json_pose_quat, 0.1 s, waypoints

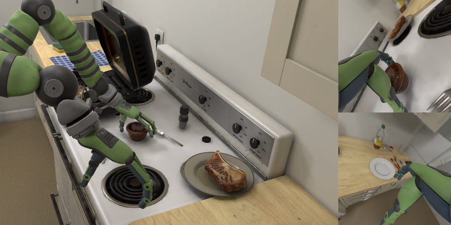R 691 2 326, 0 0 -100, 100 0 0, 118, tips 15 -28 141, 23 110 144, 6 110 144. L 469 679 30, 19 27 -94, -98 5 -18, 118, tips 12 28 140, 24 -114 143, 6 -115 144. Camera 956 -547 853, -24 84 -48, 95 31 7
{"right": {"position": [0.691, 0.002, 0.326], "rotation": [0.000, 0.707, 0.707, -0.002], "gripper": 0.118, "thumb": [0.015, -0.028, 0.141], "index": [0.023, 0.110, 0.144], "middle": [0.006, 0.110, 0.144]}, "left": {"position": [0.469, 0.679, 0.030], "rotation": [0.165, -0.688, 0.706, 0.032], "gripper": 0.118, "thumb": [0.012, 0.028, 0.140], "index": [0.024, -0.114, 0.143], "middle": [0.006, -0.115, 0.144]}}

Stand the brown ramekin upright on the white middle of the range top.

{"right": {"position": [0.690, 0.002, 0.326], "rotation": [0.000, 0.707, 0.707, -0.001]}, "left": {"position": [0.454, 0.664, 0.077], "rotation": [0.165, -0.683, 0.710, 0.032], "thumb": [0.012, 0.027, 0.141], "index": [0.024, -0.113, 0.143], "middle": [0.004, -0.115, 0.144]}}
